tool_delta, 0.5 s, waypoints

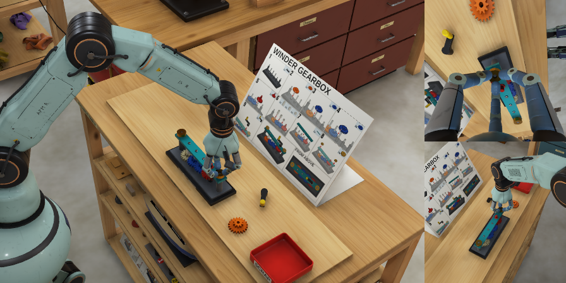R 42 1110 1043, -1 100 1, -95 -1 31, 16, tips 0 -15 143, 14 8 144, -14 9 144. Base. Camera 1222, 1 69 72, 100 -2 0

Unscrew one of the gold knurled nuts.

R501499502500500636520t500489504i508505503m491503503 B500500500
